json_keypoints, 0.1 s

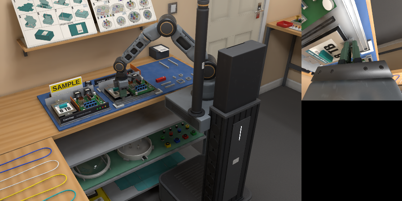R 354 370 922, -1 0 -100, -96 27 1, 8. Base. Camera -1029 1064 1810, 72 -46 -52, -55 -83 -2
{"arm": {"points": [354.5, 370.2, 1041.6, 367.2, 366.5, 921.5, 340.2, 373.9, 921.6]}, "base": [0.0, 0.0, 0.000]}

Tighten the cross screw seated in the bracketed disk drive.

{"arm": {"points": [354.7, 369.9, 1042.4, 370.1, 373.1, 922.3, 337.8, 365.9, 922.5]}}
